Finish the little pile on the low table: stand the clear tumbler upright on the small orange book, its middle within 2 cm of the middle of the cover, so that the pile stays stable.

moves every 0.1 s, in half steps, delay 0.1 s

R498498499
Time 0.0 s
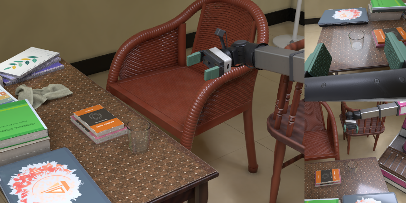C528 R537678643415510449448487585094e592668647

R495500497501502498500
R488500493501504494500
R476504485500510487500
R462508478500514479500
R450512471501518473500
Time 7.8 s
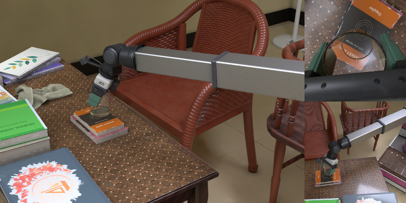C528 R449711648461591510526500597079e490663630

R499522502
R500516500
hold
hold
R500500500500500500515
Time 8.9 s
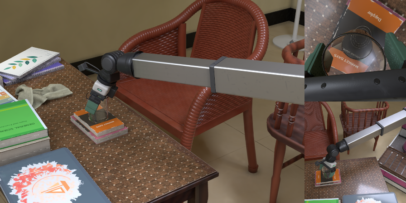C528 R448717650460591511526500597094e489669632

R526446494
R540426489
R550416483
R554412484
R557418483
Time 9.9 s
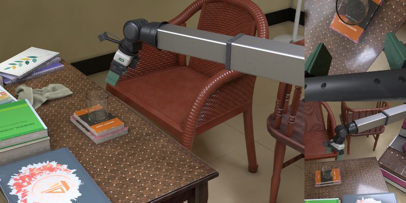C528 R468687644460591511526500597094e509641625

hold
hold
hold
hold
hold
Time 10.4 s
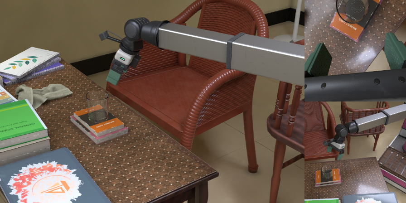C528 R469686644460591510526500597094e509640625

hold
hold
hold
hold
hold
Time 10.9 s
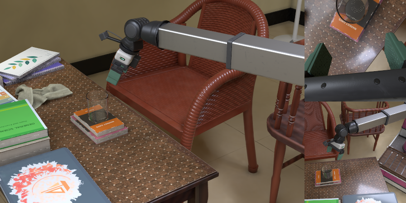C528 R469686644460591510526500597094e509640625

done
